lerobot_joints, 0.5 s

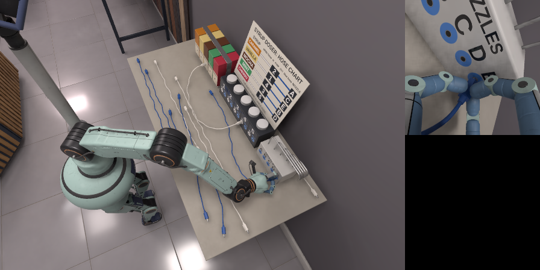R joints 38 63 75 -65 -40 98, 685 -370 55, 89 2 -46, 27 -84 47, 9, tips 0 -16 132, 5 3 127, -14 9 132. Torso joints 318. Base. Camera 246 -564 1086, 20 45 -87, 91 -40 -1
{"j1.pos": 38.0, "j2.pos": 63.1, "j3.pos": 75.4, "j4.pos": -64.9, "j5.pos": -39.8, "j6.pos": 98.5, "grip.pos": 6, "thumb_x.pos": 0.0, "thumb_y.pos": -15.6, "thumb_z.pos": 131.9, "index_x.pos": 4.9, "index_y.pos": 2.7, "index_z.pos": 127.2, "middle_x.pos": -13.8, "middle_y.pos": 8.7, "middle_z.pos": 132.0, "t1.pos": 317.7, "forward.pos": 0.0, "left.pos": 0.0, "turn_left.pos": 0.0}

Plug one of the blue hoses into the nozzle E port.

{"j1.pos": 37.9, "j2.pos": 63.0, "j3.pos": 75.5, "j4.pos": -64.9, "j5.pos": -39.9, "j6.pos": 98.4, "grip.pos": 6, "thumb_x.pos": 0.0, "thumb_y.pos": -16.6, "thumb_z.pos": 131.9, "index_x.pos": 5.9, "index_y.pos": 3.7, "index_z.pos": 127.2, "middle_x.pos": -14.8, "middle_y.pos": 8.8, "middle_z.pos": 132.1, "t1.pos": 317.7, "forward.pos": 0.0, "left.pos": 0.0, "turn_left.pos": 0.0}
